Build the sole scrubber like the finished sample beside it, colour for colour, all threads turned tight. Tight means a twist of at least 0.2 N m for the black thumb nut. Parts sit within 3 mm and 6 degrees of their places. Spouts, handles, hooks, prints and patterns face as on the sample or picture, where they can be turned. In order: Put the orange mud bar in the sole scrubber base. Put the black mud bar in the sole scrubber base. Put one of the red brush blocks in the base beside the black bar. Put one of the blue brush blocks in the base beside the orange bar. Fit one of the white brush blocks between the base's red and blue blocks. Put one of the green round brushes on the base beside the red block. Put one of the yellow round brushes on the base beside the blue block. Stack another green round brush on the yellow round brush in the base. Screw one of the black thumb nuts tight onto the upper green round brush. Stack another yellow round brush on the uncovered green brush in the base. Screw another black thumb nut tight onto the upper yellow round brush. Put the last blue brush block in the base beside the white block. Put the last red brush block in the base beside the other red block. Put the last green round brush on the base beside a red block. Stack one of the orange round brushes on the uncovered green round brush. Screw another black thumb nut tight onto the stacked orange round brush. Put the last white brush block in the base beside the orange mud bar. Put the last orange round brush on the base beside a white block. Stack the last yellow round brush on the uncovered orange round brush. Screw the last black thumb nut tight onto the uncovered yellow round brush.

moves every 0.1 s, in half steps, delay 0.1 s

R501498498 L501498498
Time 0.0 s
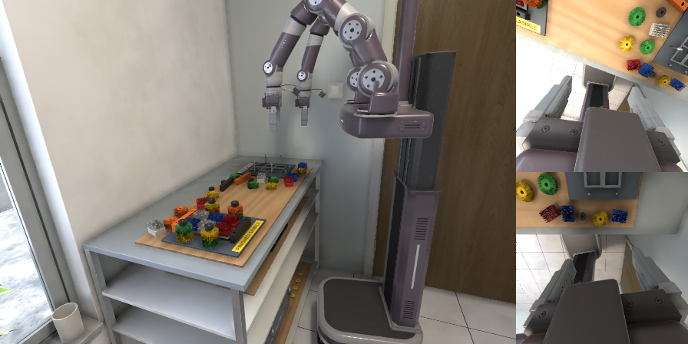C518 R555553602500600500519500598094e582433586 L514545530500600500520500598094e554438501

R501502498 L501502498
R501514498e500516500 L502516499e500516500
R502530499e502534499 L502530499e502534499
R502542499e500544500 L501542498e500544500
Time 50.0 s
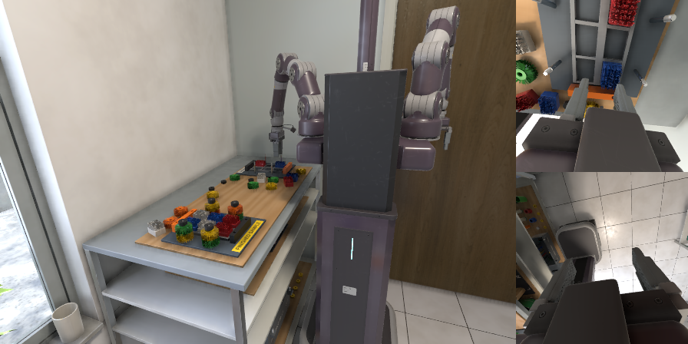C518 R683577541500600500593500463094e662458517 L521595618500600501544499590043e533480585

L445476412498530501500
L442492408498530501500
L442506408498530501500
L444518410498530501500
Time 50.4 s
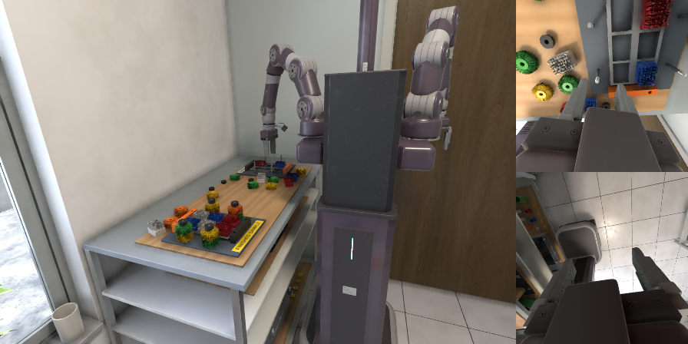C518 R683577541500600500593500463094e662458517 L508591599500600501563499578046e526472573

L451540418500528500500
L461562432500522500500
L474566457499514502500
L488556478499514502500
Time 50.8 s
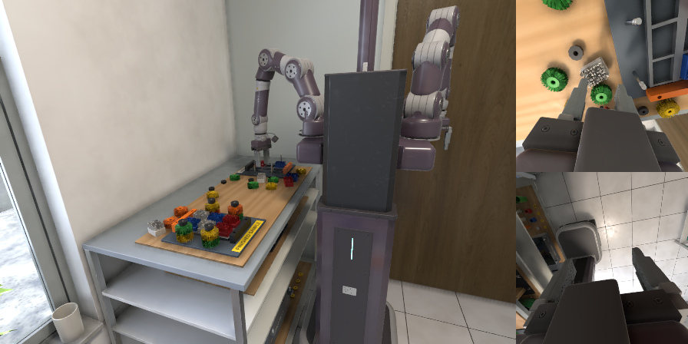C518 R683577541500600500593500463094e663458517 L498601584501600501576499565046e514477567

L495532491501548502500
L499508496500586500500
L501498498500604500500
L501498498500600500500
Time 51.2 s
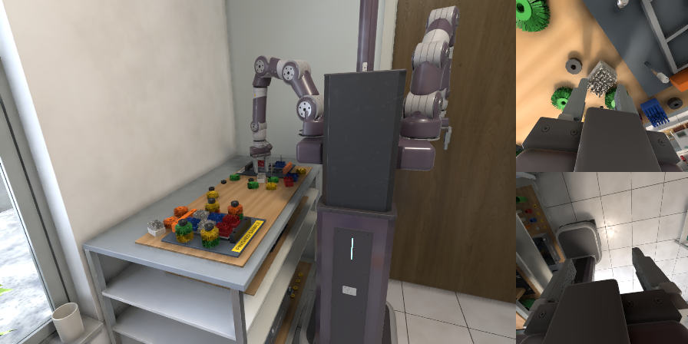C518 R683577541500600500593500463094e662458517 L497607582501600500597499524046e509483569

L501498498500562500500
hold
hold
hold
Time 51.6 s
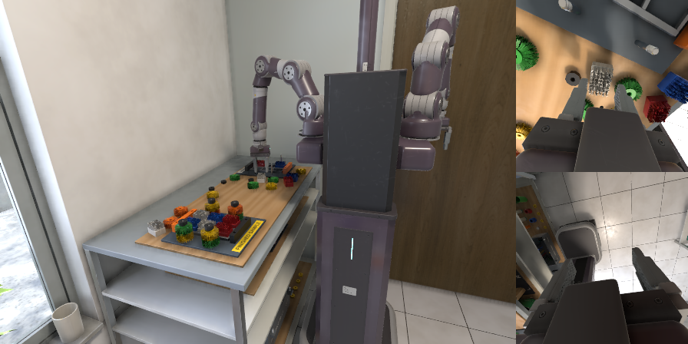C518 R683577541500600500593500463094e662458517 L497607582500600500599500486046e510483569

L497508497
L497518497
L499530496
L499536498
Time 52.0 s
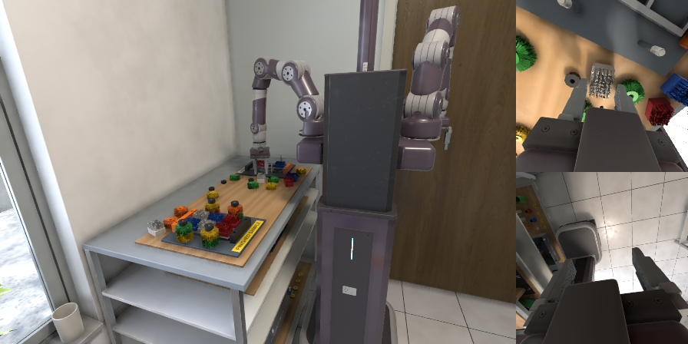C518 R683577541500600500593500463094e662458517 L497610582500600500599500486046e509485569

L500528500
L499514498
hold
L501498498
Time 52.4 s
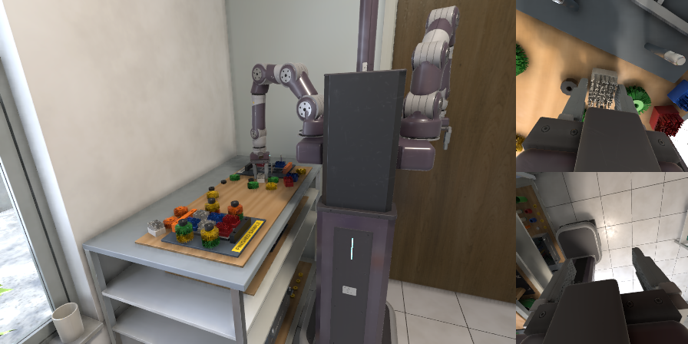C518 R683577541500600500593500463094e662458517 L496616582501600500599499486046e506490571

L502498499501500502460
L502498499501500502460
L501498498500500500460
L501498498500500500490
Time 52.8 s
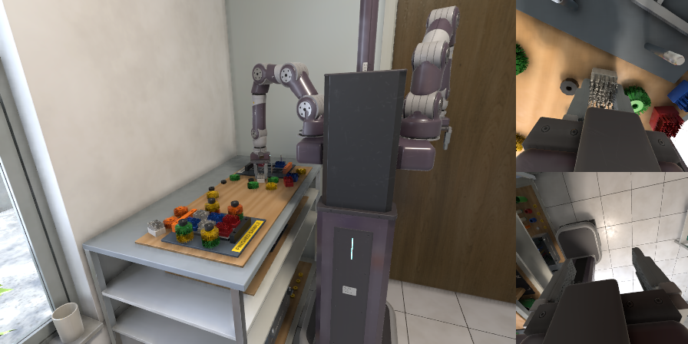C518 R683577541500600500593500463094e662458517 L496616582500600500599500486038e507490571

L499498498502500499490
L500498500502502499490
L502498499500500500500
L501498498
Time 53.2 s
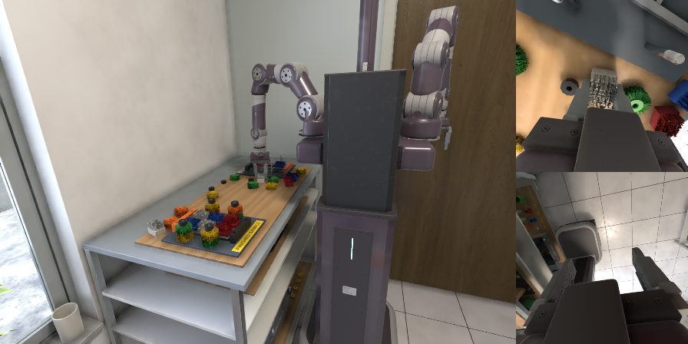C518 R683577541500600500593500463094e662458517 L496616582500600500599500486038e506490571

hold
hold
hold
L500470500
L501438504
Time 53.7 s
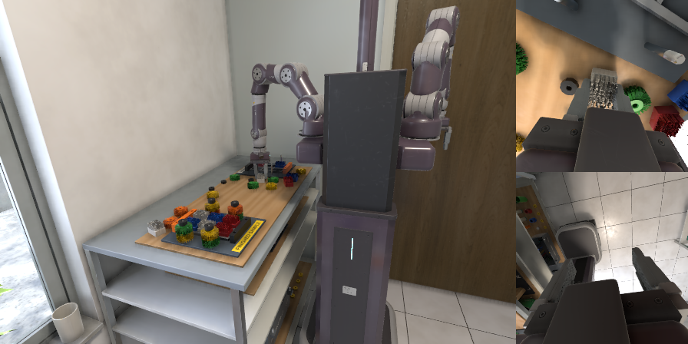C518 R683577541500600500593500463094e662458517 L496616582500600500599500486038e506490571

L507420517500496500500
L511418532500490500500
L517430553499482498500
L522446573499478498500
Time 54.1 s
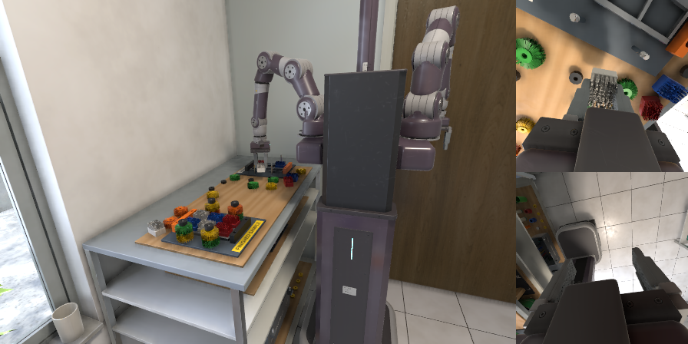C518 R683577541500600500593500463094e662458517 L498600586499600500599501490038e514477568

L524464587500474500500
L525480593500472500500
L527494592502472499500
L527500592502472499500
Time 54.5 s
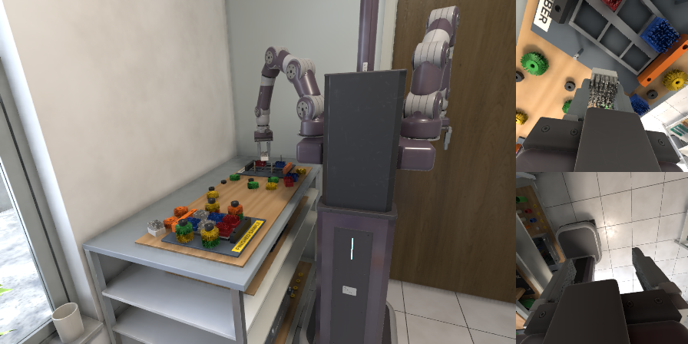C518 R683577541500600500593500463094e662458517 L503592603499600499600501509038e522475574

L527506592502472499500
L526512588502474499500
L521522569502480499500
L515526546502478499500
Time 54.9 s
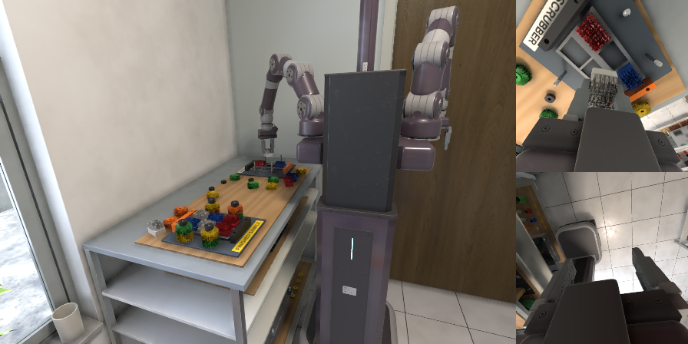C518 R683577541500600500593500463094e662458517 L509593623500600499596500529038e526482584

L508516523502446501500
L503504503502412501500
L501498498502396499500
L501502498500400500500
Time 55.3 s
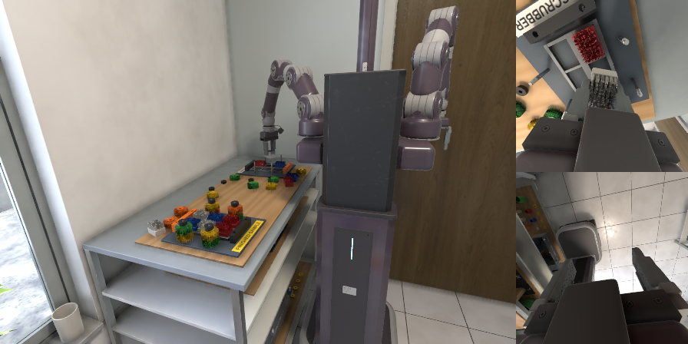C518 R683577541500600500593500463094e662458517 L511597630500600500576500565038e527487588

L501522498500438500500
L501540498
L499528498
L499508498
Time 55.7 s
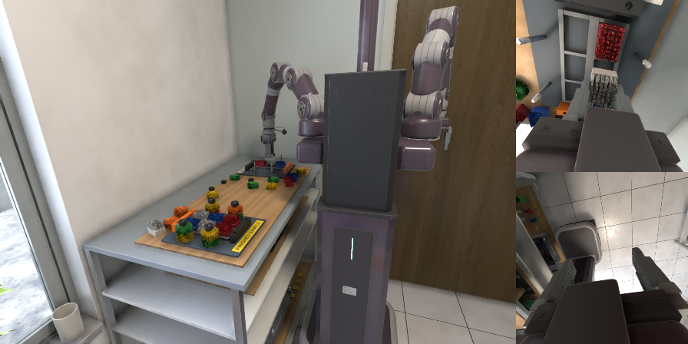C518 R683577541500600500593500463094e663458517 L511602630500600500537500593038e526490590

hold
hold
L501518498500498500500
L501536498
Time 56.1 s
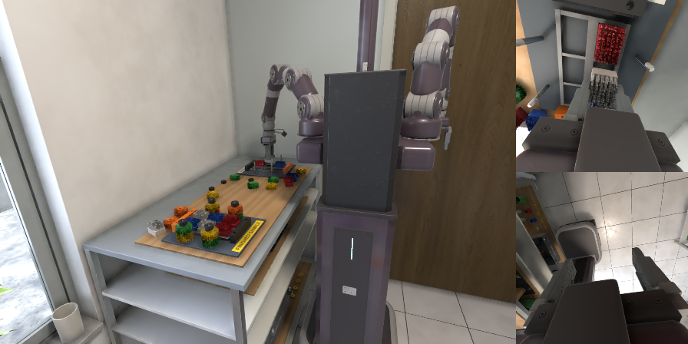C518 R683577541500600500593500463094e662458517 L511603630500600500537500593038e526491590

L501530498
L499514498
L501510496
L501510496
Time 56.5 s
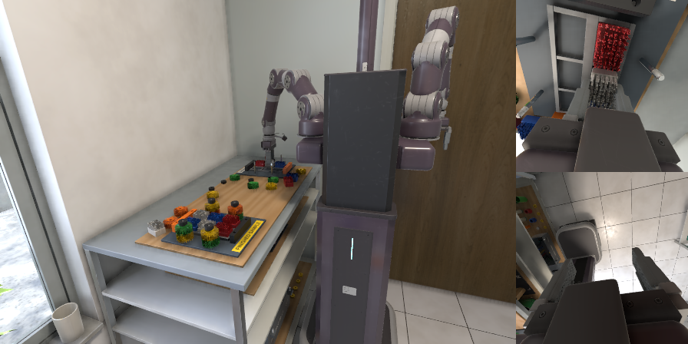C518 R683577541500600500593500463094e662458517 L511610630500600500537500593038e525496592

L501512498
L501518498
L501524498
L501528498
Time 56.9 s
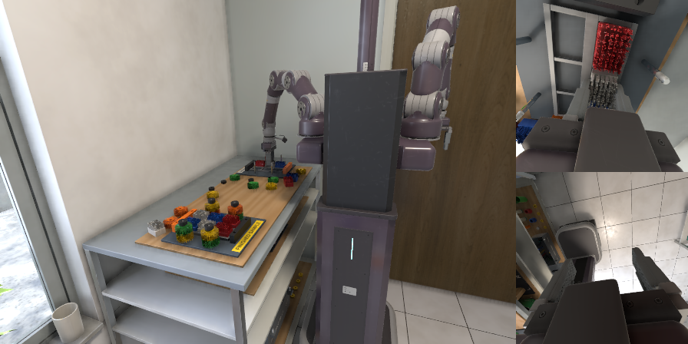C518 R684577541500600500593500463094e663458517 L511612630500600500537500593038e525498593

L499528496
hold
L501516496
L501506496500500500500
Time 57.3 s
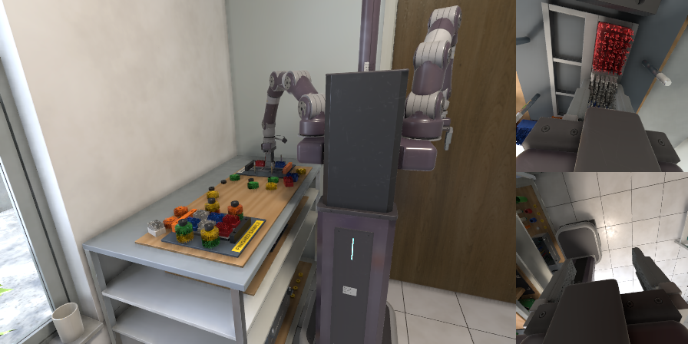C518 R684578540500600501593500463094e663458518 L511613630500600501537499593038e525499593

L501504496
hold
hold
L501502498
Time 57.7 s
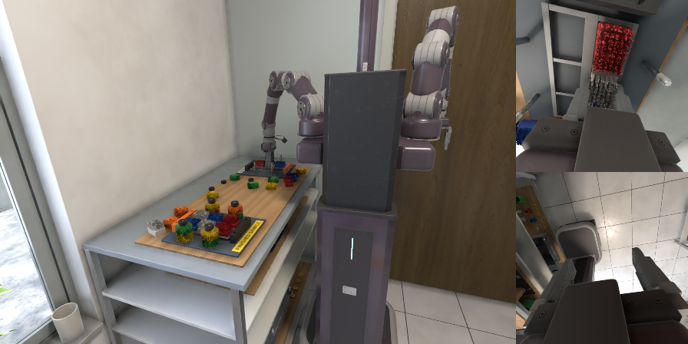C518 R683577541500600500593500463094e662458517 L511613630500600501537499593038e525498593

L501500498500500500510
L501500498500500500505
hold
hold
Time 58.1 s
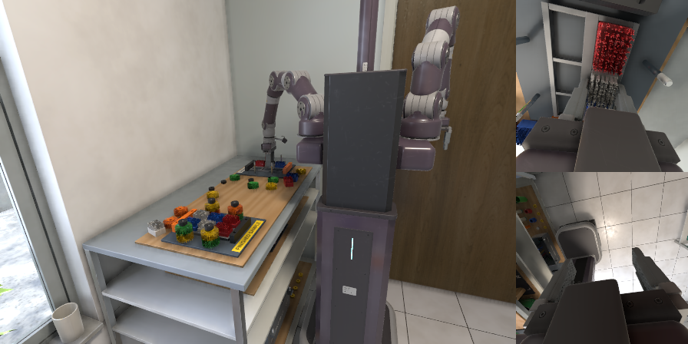C518 R683577541500600500593500463094e662458517 L511613630500600500536499593043e525498593

hold
hold
L499498498
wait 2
L499466498
L496432495500498500500
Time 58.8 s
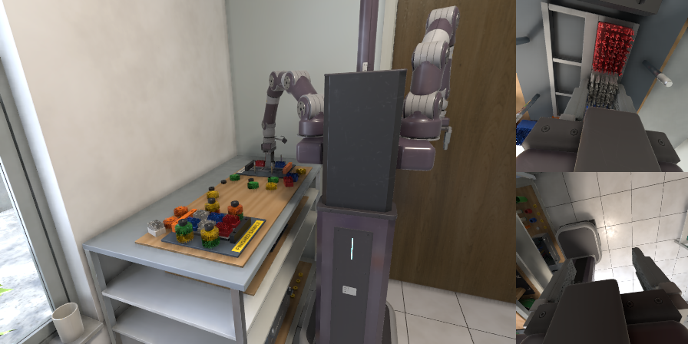C518 R683577541500600500593500463094e662458517 L511613630500600500536499593043e525498593

L483416482500492500500
L465416470500486500500
L446434455500476500500
L428456443498470501527
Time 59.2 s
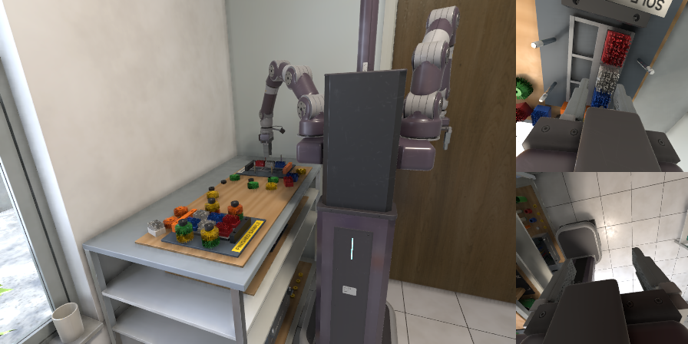C518 R683577541500600500593500463094e662458517 L507597627500600501531499595043e524486586

L420474435498468501500
L417488434498466501500
L417496432498464501500
L417500432498464501500
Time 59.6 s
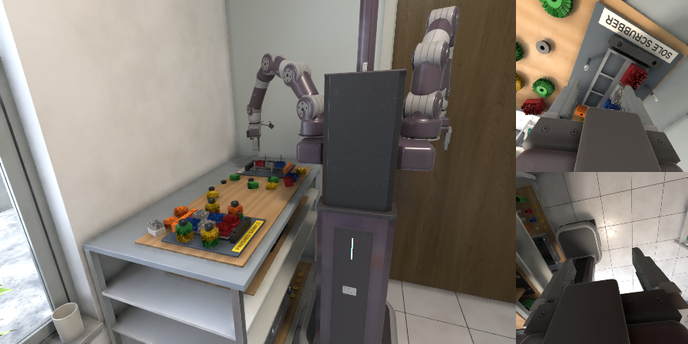C518 R683577541500600500593500463094e663458517 L490590614500600501507499600070e516480576

L417510432498466501500
L420522435498466501500
L430544441499470502500
L441562450499474502500
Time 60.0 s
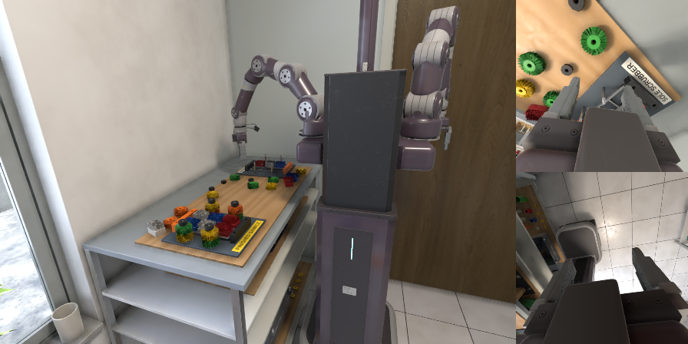C518 R683577541500600500593500463094e663458517 L471593599501600500481500598070e504483569

L462564469501484502500
L483554484501492502500
L498532492
hold
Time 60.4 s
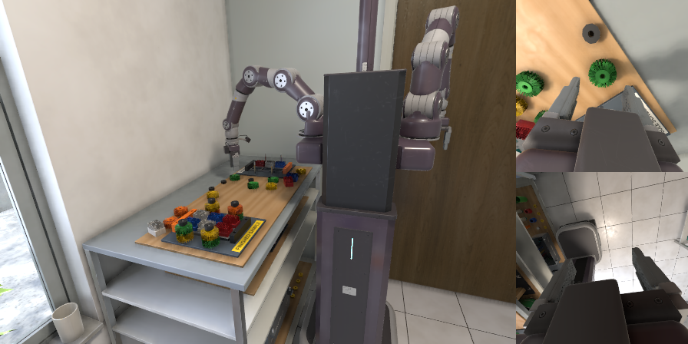C518 R683577541500600500593500463094e663458517 L462606592500600500468500595070e496493567

hold
hold
L496516499
L494534500
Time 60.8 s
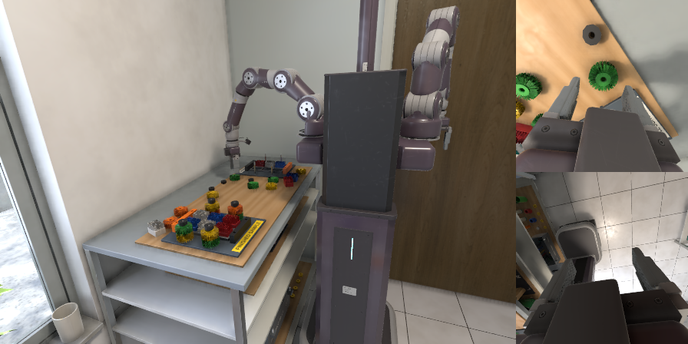C518 R683577541500600500593500463094e663458517 L462607592500600500468500595070e496494567

L498542499
L499538498
L501526498
L501512498
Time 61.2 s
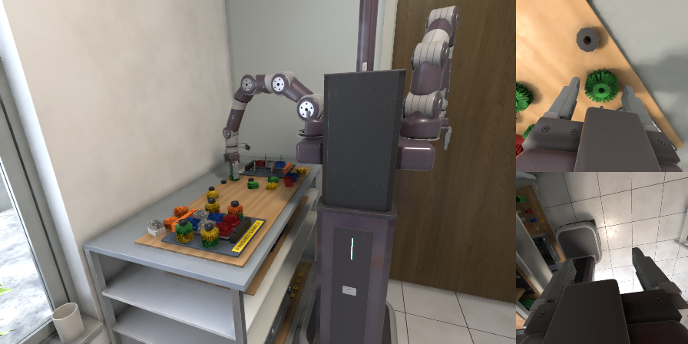C518 R683577541500600500593500463094e662458517 L461616592500600500468500595070e493501569

hold
hold
L502498499500500500495
hold
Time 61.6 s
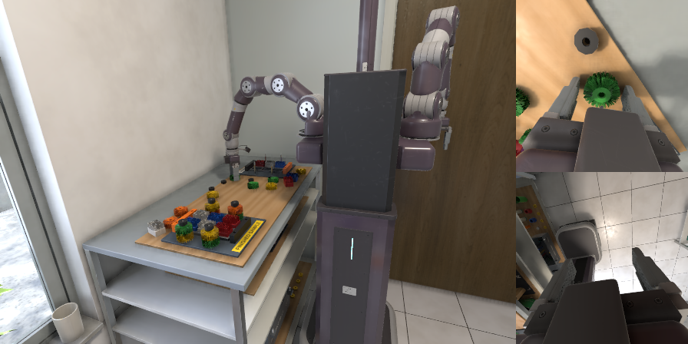C518 R683577541500600500593500463094e663458517 L461618592500600500468500595070e493503569

L501498498500500500495
L501496498500500500495
L501496498500500500495
L502498499500500500495
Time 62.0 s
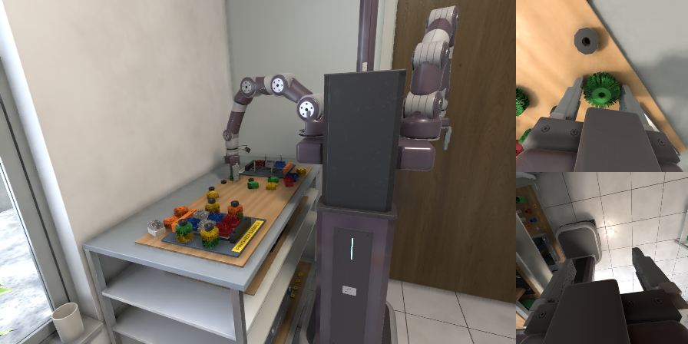C518 R683577541500600500593500463094e662458517 L461618592500600500468500595060e493503569

L502498499500500500495
L500498500500500500495
hold
L501498498501500502495
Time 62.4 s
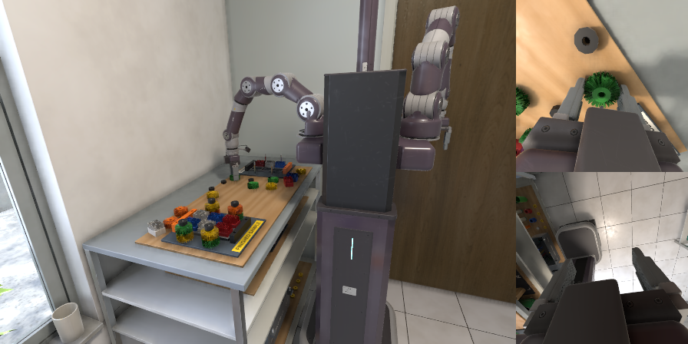C518 R683577541500600500593500463094e662458517 L461618592500600500468500595054e493503569

L501498498501500502504
hold
hold
L502466499
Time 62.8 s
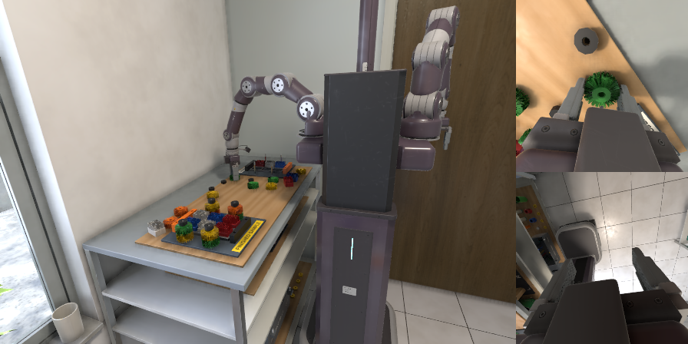C518 R683577541500600500593500463094e662458517 L461618592499600500468500595054e493503569

L505434505500498500500
L519416517499494498500
L530412535499488498500
L544426554500480500500
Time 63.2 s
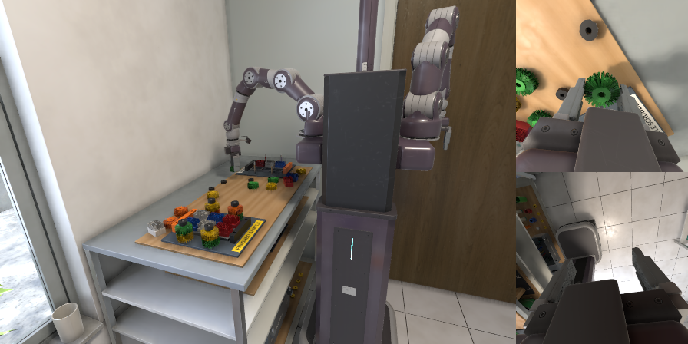C518 R683577541500600500593500463094e663458517 L464604595499600500465500594054e497494568

L555448570500474500500
L561470579499470498500
L565484584501470498500
L567492583502470499500
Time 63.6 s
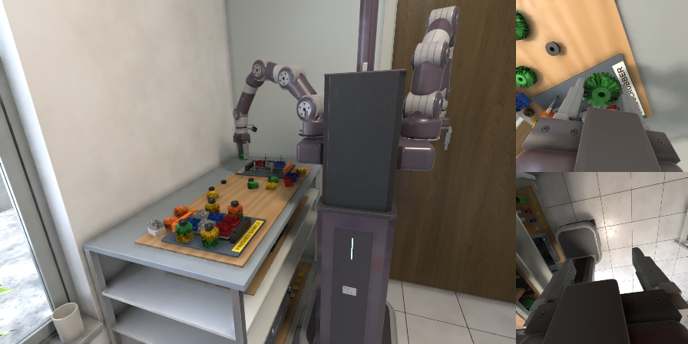C518 R683577541500600500593500463094e662458517 L476594611500600499447501585054e506486575

L568496583502470499500
L568500583502470499500
L567500583502468499500
L567502583502468499500
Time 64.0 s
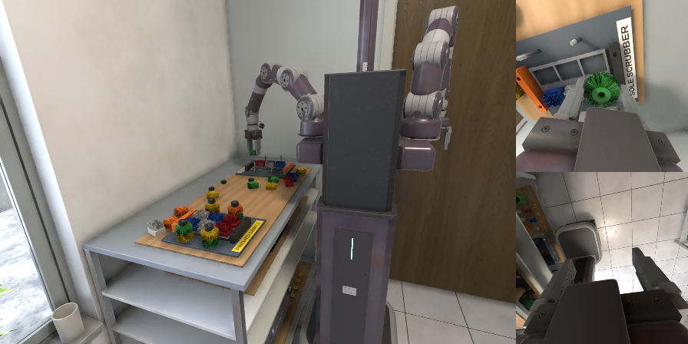C518 R683577541500600500593500463094e662458517 L490594630500600499429500570054e515489584

L564504582502470499500
L553508566502476499500
L539510545502482499500
L521506523
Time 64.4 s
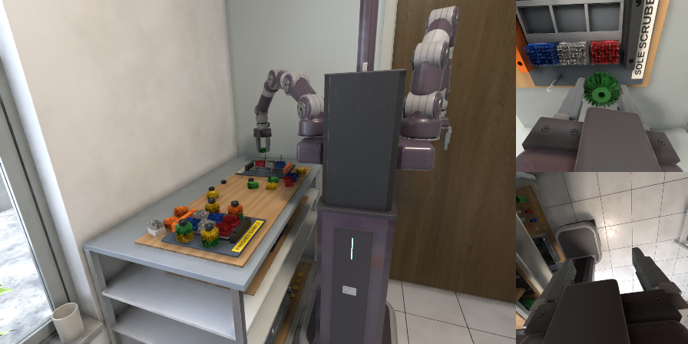C518 R683577541500600500593500463094e662458517 L503595646500600499416501554054e523496593

hold
L501498498
hold
hold
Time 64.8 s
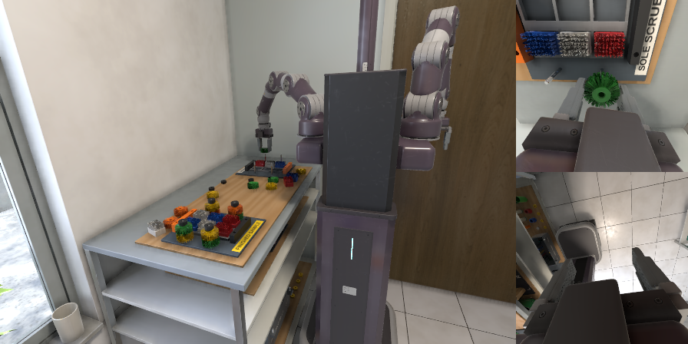C518 R683577541500600500593500463094e662458517 L504596648501600500415501552054e525499595

L501502498
L501506498
L501506498
L501508498
